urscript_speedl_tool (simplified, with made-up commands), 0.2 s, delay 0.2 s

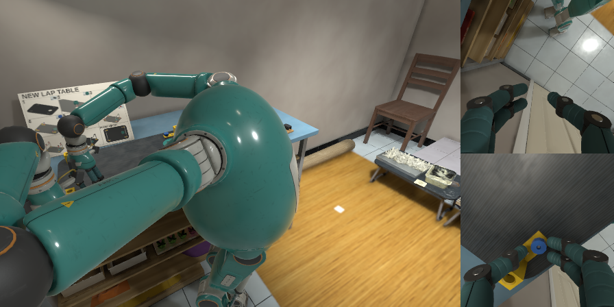R -512 567 676, -7 100 -4, 98 6 -20, 27, tips 0 -22 146, 12 21 146, -12 21 147. L -372 449 370, 0 100 1, 88 1 -47, 27, tips 0 23 145, 12 -21 147, -12 -21 147. Base. Camera 1466, -1 54 84, 100 1 0

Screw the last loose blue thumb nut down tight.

right: speedl(in_tool([-0.002, 0.004, 0.016, 0.02, 0.01, -1.52]), a=5)
right: rq_move(202)
right: set_thumb([0.000, 0.000, 0.000])
right: set_index([0.000, 0.000, 0.000])
right: set_middle([0.000, 0.000, 0.000])
left: speedl(in_tool([0.000, 0.000, 0.000, 0.00, 0.00, 0.00]), a=5)
left: rq_move(200)
left: set_thumb([0.000, 0.000, 0.000])
left: set_index([0.000, 0.000, 0.000])
left: set_middle([0.000, 0.000, 0.000])
set_base([0.000, 0.000, 0.00])
